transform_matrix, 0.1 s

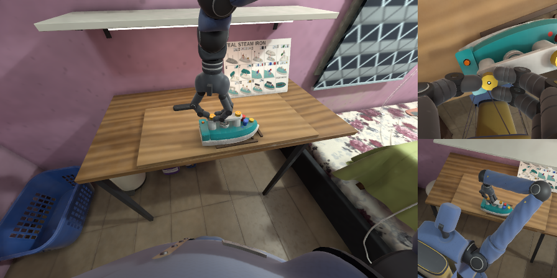R 557 10 133, 0 0 -100, -15 -99 0, 13, tips 0 -19 158, 15 17 160, -15 17 160. Base. Head 3 48. Camera 134 1 480, 67 3 -74, 5 -100 0
matrix: 0.989 -0.148 -0.003 0.557 -0.148 -0.989 -0.004 0.010 -0.003 0.004 -1.000 0.133; gripper: 0.013; thumb: 0.000 -0.019 0.158; index: 0.015 0.017 0.160; middle: -0.015 0.017 0.160
base: 0.000 0.000 0.000
head: 0.045 0.837

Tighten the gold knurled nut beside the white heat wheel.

matrix: 0.839 -0.545 0.003 0.558 -0.545 -0.839 -0.003 0.009 0.004 0.000 -1.000 0.133; gripper: 0.000; thumb: 0.000 -0.015 0.155; index: 0.015 0.014 0.159; middle: -0.015 0.013 0.159
head: 0.045 0.836
